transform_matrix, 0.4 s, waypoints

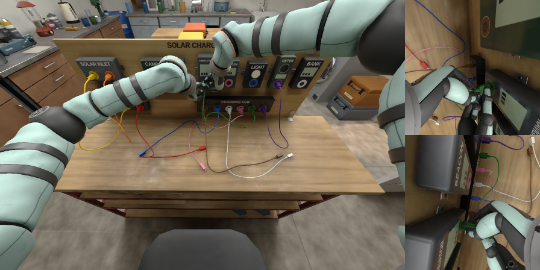R 647 -15 222, 61 62 -49, -19 -48 -85, 1, tips 11 31 104, 13 52 106, 5 38 53. L 629 -16 215, 70 -70 -13, 1 -18 98, 0, tips 11 -33 103, 14 -45 105, 5 -37 56. Base. Head 0 42. Camera 144 -1 505, 64 0 -76, 0 -100 0
right matrix: 0.772 -0.193 0.606 0.647 -0.612 -0.484 0.625 -0.015 0.173 -0.853 -0.492 0.222; gripper: 0.001; thumb: 0.011 0.031 0.104; index: 0.013 0.052 0.106; middle: 0.005 0.038 0.053
left matrix: 0.716 0.006 0.699 0.629 0.689 -0.175 -0.704 -0.016 0.118 0.985 -0.130 0.215; gripper: 0.000; thumb: 0.011 -0.033 0.103; index: 0.014 -0.045 0.105; middle: 0.005 -0.037 0.056
base: 0.000 0.000 0.000
head: 0.001 0.741

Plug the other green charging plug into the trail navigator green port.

right matrix: 0.771 -0.195 0.607 0.619 -0.614 -0.484 0.624 -0.036 0.172 -0.853 -0.493 0.249; gripper: 0.009; thumb: 0.013 0.023 0.104; index: 0.013 0.058 0.105; middle: 0.005 0.037 0.056
left matrix: 0.714 0.001 0.700 0.610 0.689 -0.175 -0.703 0.017 0.122 0.984 -0.126 0.230; gripper: 0.018; thumb: 0.013 -0.019 0.104; index: 0.013 -0.059 0.105; middle: 0.005 -0.036 0.063
